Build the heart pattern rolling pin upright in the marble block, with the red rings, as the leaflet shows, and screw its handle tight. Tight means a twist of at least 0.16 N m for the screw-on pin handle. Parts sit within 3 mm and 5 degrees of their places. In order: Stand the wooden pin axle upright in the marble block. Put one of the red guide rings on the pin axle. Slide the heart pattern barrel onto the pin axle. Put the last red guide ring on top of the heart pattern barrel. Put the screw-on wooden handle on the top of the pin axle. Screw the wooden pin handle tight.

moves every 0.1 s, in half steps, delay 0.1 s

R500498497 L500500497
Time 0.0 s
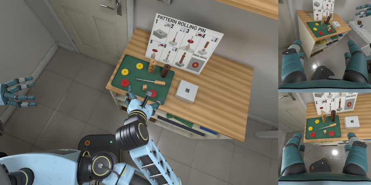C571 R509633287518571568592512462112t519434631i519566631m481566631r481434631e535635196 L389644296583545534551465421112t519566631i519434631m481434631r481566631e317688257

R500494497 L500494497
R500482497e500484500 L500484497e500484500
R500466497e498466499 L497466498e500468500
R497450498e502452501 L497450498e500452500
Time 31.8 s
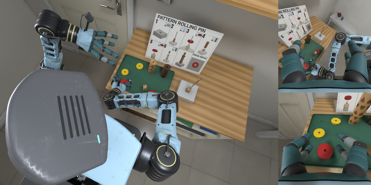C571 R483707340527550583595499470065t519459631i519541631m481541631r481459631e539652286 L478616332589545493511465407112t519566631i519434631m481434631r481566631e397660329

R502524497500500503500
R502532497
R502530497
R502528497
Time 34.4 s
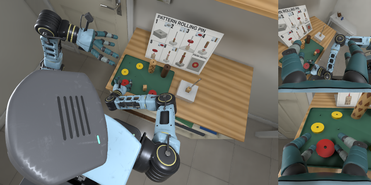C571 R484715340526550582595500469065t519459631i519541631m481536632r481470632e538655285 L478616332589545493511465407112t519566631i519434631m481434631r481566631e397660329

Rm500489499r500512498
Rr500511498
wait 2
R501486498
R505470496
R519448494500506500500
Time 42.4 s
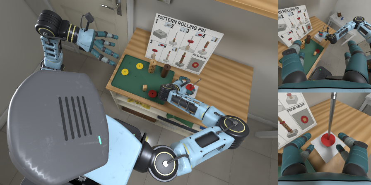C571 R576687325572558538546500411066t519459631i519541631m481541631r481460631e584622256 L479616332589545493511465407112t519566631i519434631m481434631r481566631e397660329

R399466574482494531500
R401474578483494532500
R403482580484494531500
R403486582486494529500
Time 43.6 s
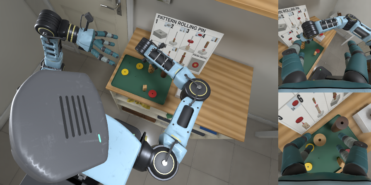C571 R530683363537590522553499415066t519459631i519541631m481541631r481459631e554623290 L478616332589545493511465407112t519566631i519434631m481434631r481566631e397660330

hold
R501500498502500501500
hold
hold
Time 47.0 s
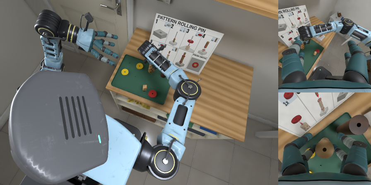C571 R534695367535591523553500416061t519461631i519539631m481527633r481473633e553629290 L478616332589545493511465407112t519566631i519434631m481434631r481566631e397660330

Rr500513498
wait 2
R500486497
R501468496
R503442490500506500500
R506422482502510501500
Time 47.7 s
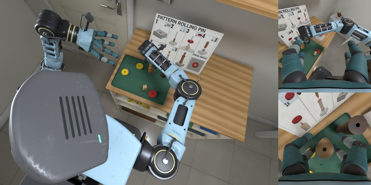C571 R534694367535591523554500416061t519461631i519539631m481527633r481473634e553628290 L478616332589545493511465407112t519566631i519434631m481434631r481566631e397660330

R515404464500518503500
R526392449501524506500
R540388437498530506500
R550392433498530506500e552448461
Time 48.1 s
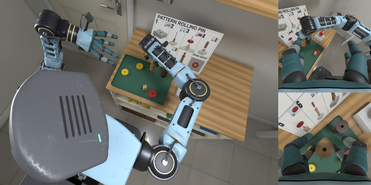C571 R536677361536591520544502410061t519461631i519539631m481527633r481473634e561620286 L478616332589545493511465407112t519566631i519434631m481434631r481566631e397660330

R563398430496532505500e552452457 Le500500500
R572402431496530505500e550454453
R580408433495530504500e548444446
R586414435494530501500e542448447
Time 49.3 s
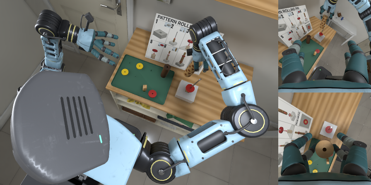C571 R581637330539592498493500400061t519461631i519539631m481527633r481473634e581597257 L479616332589545493511465407112t519566631i519434631m481434631r481566631e397660330

R567490460499526494500
R541508476499520494500
hold
hold
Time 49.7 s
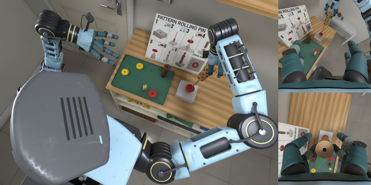C571 R593636324541591492478501402061t519461631i519539631m481527633r481473634e582597253 L479616332589545493511465407112t519566631i519434631m481434631r481566631e397660330

hold
hold
hold
hold
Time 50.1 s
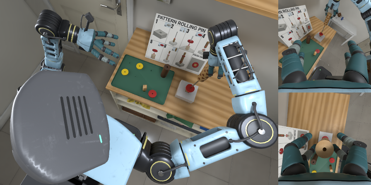C571 R593636324542590491477501403061t519461631i519539631m481527633r481473634e582597253 L479616332589545493511465407112t519566631i519434631m481434631r481566631e397660330

hold
hold
R496500499
hold
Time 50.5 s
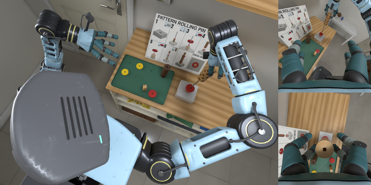C571 R593636324542590491477501403061t519461631i519539631m481527633r481473634e582597254 L479616332589545493511465407112t519566631i519434631m481434631r481566631e397660330

hold
hold
hold
R498502496
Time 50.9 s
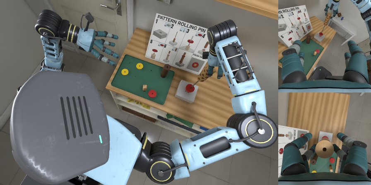C571 R593637324542590491477501403061t519461631i519539631m481527633r481473634e582597254 L479616332589545493511465407112t519566631i519434631m481434631r481566631e397660330

R500504497502500501500
R500506497
R500504497
R497506498
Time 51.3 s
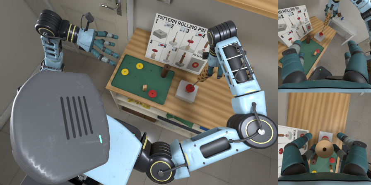C571 R593637324541591491477501403061t519461631i519539631m481527633r481473634e582598253 L479616332589545493511465407112t519566631i519434631m481434631r481566631e397660330

R497506498
R497510498
R498510499
R500512497
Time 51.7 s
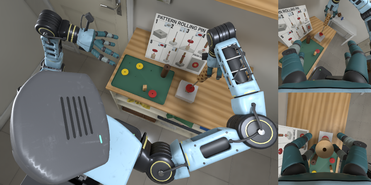C571 R593639324541591491477501403061t519461631i519539631m481527633r481473634e583598253 L479616332589545493511465407112t519566631i519434631m481434631r481566631e397660330

R500510497
hold
R497502498
hold
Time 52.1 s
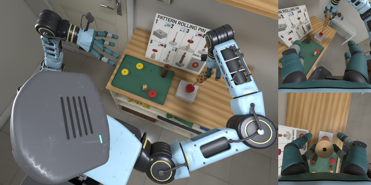C571 R593641324541591491477501403061t519461631i519539631m481527633r481473634e583599253 L479616332589545493511465407112t519566631i519434631m481434631r481566631e397660330

R497498498
hold
R497500498
R497516498
R498538499
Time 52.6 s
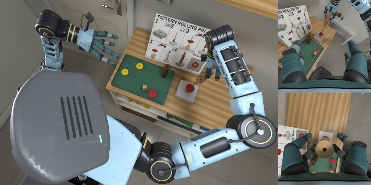C571 R593642324541591492477501403061t519461631i519539631m481527633r481473634e583599253 L479616332589545493511465407112t519566631i519434631m481434631r481566631e397660330

R500556497
R500566497
R500568497
R497568498e503518502
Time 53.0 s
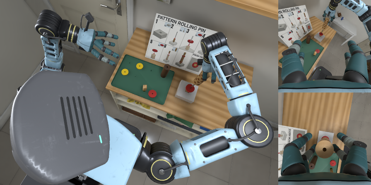C571 R593652324541591491477501403061t519461631i519539631m481527633r481473634e584603253 L479616332589545493511465407112t519566631i519434631m481434631r481566631e397660330

R497568498
R497568498
R497570498
R498568499
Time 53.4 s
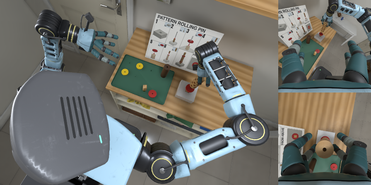C571 R593664324541591491477501403061t519461631i519539631m481527633r481473634e585607254 L479616332589545493511465407112t519566631i519434631m481434631r481566631e397660330

R498560499
R498550496
R498530496
hold
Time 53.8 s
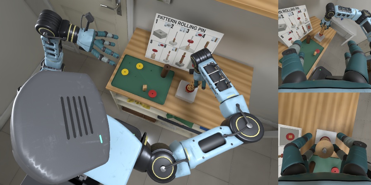C571 R593673324541591491477501403061t519461631i519539631m481527633r481473634e585610254 L479616332589545493511465407112t519566631i519434631m481434631r481566631e397660330

hold
R498502499
hold
hold
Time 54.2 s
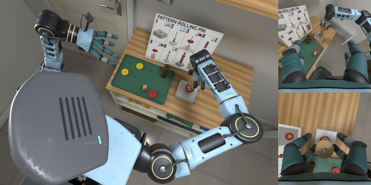C571 R593674324541591492477501403061t519461631i519539631m481527633r481473634e585610254 L478616332589545493511465407112t519566631i519434631m481434631r481566631e397660330

Rm500493499r500507499
R500502497m500499500r500501500
Rt500498500i500502500m500502500r500498500
Rt500495500i500505500m500504500r500496500
Rt500492500i500508500m500512498r500489498
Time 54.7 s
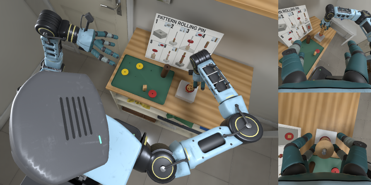C571 R593675324541591492477501403063t519460631i519539631m481529634r481471634e585611254 L479616332589545493511465407112t519566631i519434631m481434631r481566631e397660330

Rt500497500i500504500m500515497r500484497
Rt500502500i500498500m500510498r500489498
Rt500504500m500504499r500495499
R496492499i500497500
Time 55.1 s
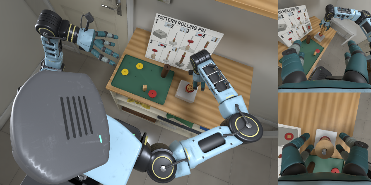C571 R593675324541591492477501403070t519457631i519543631m481542631r481458632e585611254 L479616332589545493511465407112t519566631i519434631m481434631r481566631e397660330

R492480501r500501500
R483462502m500499500
R473440502
R467438500502492497500
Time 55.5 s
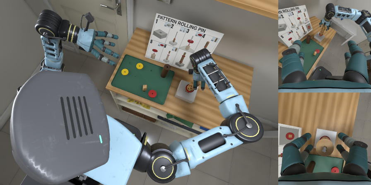C571 R591671324541591492477502403066t519459631i519541631m481542631r481458632e585609254 L479616332589545493511465407112t519566631i519434631m481434631r481566631e397660330

R462460497508480493500e501480488
R458492493511468488500
R454518491514462485500
R454532488513458482500
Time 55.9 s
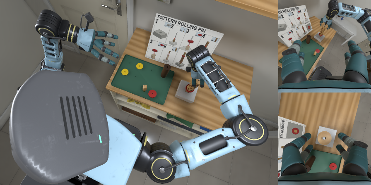C571 R586665324545589499487506401066t519459631i519541631m481541631r481458632e585606252 L478616332589545493511465407112t519566631i519434631m481434631r481566631e397660330

R451540488514458481500
R451544488513458480500
R451548488513460480500
R453550490511460478500
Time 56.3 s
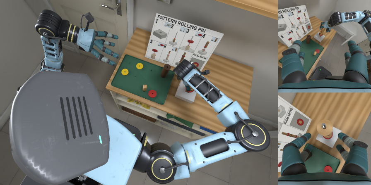C571 R577672323554582520515514402066t519459631i519541631m481541631r481459632e587610248 L479616332589545493511465407112t519566631i519434631m481434631r481566631e397660330

R453552490511460478500
R450552490511460478500
R450552490511460478500
R448552489511460476500
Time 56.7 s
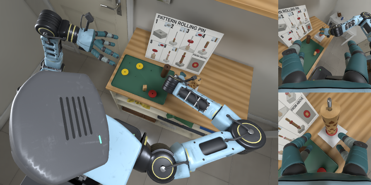C571 R570680322557573538540517410066t519459631i519541631m481541631r481459632e587614249 L479616332589545493511465407112t519566631i519434631m481434631r481566631e397660330

R448552489511460476500
R444552488511460476500e490540527
R442552487511460476500e489552524
R438552486511462476500e489564522
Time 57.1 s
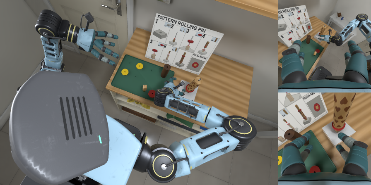C571 R561689321556562556562514423066t519459631i519541631m481541631r481459632e586620254 L479616332589545493511465407112t519566631i519434631m481434631r481566631e397660330

R436550485512462474500e483570522
R433550482512462474500e480574520
R432552481513462472500e474576521
R434552481514466475500e474576515
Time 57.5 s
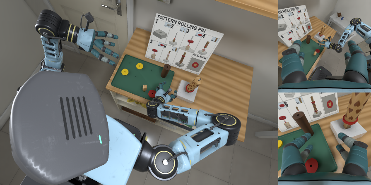C571 R550698319550549571579507439066t519459631i519541631m481541631r481459632e582633257 L479616332589545493511465407112t519566631i519434631m481434631r481566631e397660330

R442550484512472477500e474572508
R458542486510480483500e479558502
Re487534498
R489512494502494497500
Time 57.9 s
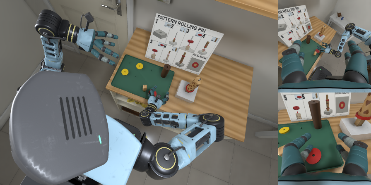C571 R541706317544538581588500452066t519459631i519541631m481541631r481459632e578643258 L478616332589545493511465407112t519566631i519434631m481434631r481566631e397660330

R497502498
hold
hold
hold
hold
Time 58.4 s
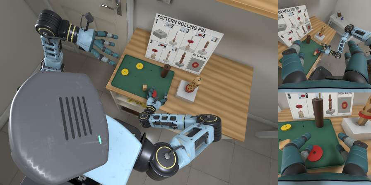C571 R540706317543537582589500454066t519459631i519541631m481541631r481459632e578643258 L479616332589545493511465407112t519566631i519434631m481434631r481566631e397660330

R501514498498498493500
R501526498494494488500
R501530498492492484500
R500524497492492484500
R500516497492494487500
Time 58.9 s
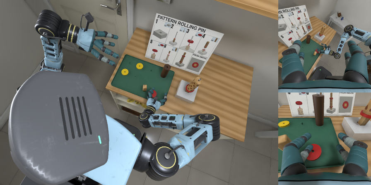C571 R540710317543537582590493457066t519459631i519541631m481541631r481459632e577645260 L479616332589545493511465407112t519566631i519434631m481434631r481566631e397660330

R500512497493496490500
hold
R500502500498498496500
R508502503
